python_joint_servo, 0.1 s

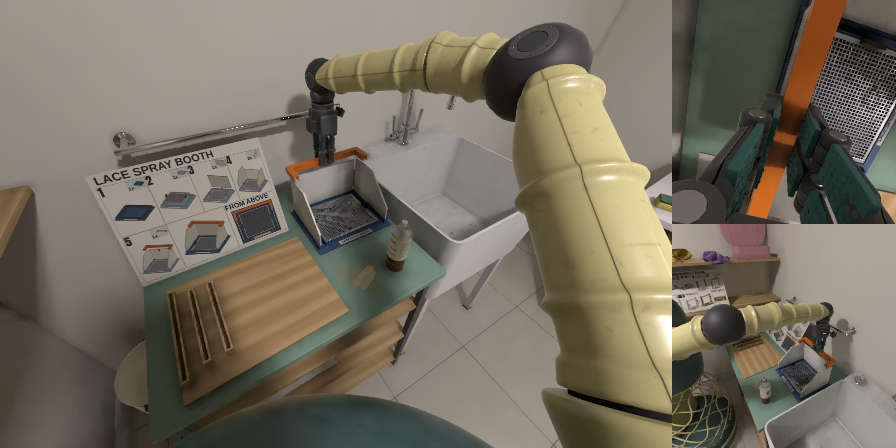R joints 117 4 57 65 -52 -76 104, 887 99 189, 1 0 -100, -83 -56 -1, 16. Torso joints 525. Base. Camera 133 6 599, 73 5 -68, 7 -100 0
arm.servo_j([2.034, 0.076, 0.988, 1.128, -0.910, -1.332, 1.807])
arm.gripper.move(0.016)
torso.move(0.525)
base.move(0.000, 0.000, 0.000)

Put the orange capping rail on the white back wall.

arm.servo_j([2.035, 0.079, 0.988, 1.135, -0.911, -1.330, 1.806])
arm.gripper.move(0.000)
